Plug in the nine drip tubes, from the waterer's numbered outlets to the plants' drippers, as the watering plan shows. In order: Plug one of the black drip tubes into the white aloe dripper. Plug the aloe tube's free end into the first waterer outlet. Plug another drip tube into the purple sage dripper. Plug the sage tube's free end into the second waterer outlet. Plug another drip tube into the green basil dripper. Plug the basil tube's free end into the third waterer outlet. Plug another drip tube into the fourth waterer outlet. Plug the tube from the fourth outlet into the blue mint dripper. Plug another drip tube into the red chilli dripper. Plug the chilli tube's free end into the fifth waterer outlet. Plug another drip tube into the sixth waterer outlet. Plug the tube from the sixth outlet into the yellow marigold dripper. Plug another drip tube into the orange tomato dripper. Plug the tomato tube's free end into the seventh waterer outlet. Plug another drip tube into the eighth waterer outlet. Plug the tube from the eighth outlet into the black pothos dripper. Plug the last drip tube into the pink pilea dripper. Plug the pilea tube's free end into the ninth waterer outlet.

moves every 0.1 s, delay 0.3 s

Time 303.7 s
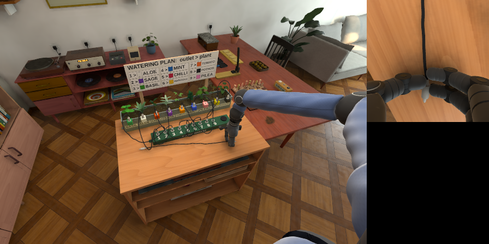C547 R576723417502600501504499600001t500486658i515507659m485512660e643589346

R503489448507499506500t500510495i500493497m500489495e540490457
R502491447506499505500t500512493i500492495m500488494e537492456
R501493447506500505500t500513492i500490494m500486493e534492456
R501494447506500506500t500515491i500489494m500485492e532490455
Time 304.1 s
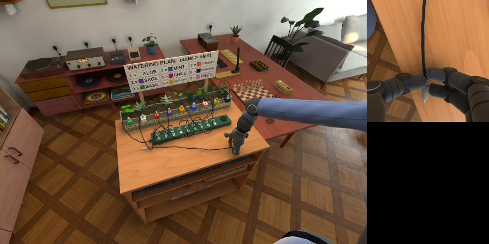C546 R579718400496599511504489599000t500487658i515506659m485512660e659586331

R505495447506499506500
R510495448507499506500
R518496451507500506500
R526497455507500506500m500485492
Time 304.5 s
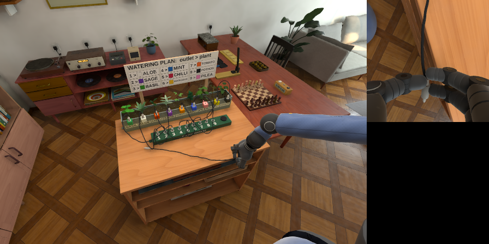C546 R579715379489597520505480598000t500487658i515505659m485512661e674582313

R534498461506500506500
R538499465506499506500
R537499471507499506500
R533500476507500505500
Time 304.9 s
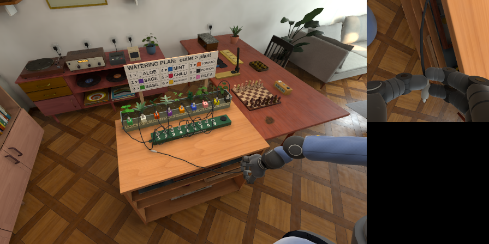C546 R587714359482594530506471595000t500487658i515505659m485512661e686575291

R524500484506500504500t500514492i500491494m500486493
R515499490t500512493i500492495m500487494
R507499495502500501500t500511494i500493496m500488494
Rt500508496i500496498m500491496
